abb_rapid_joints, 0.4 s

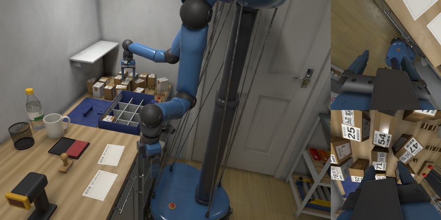R joints 12 18 80 1 -99 57, 539 -310 952, 0 2 -100, -94 -35 -1, 65. L joints 75 -6 119 0 -113 -40, 160 510 1000, 0 0 -100, 56 -83 0, 94. Torso joints 833. Base. Camera 11 1117 1639, 14 -83 -53, -98 -21 6
T_ROB_R: MoveAbsJ [12.2,18.5,80.0,1.2,-98.7,57.5], vmax, fine, tool0;
T_ROB_R: g_MoveTo 64.7;
T_ROB_L: MoveAbsJ [74.8,-6.0,119.1,-0.1,-113.3,-40.5], vmax, fine, tool0;
T_ROB_L: g_MoveTo 94.0;
Set_torso [833.2];
Set_base [0.0,0.0,0.0];

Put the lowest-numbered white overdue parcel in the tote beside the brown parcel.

T_ROB_R: MoveAbsJ [24.1,26.9,68.5,0.2,-95.5,64.7], vmax, fine, tool0;
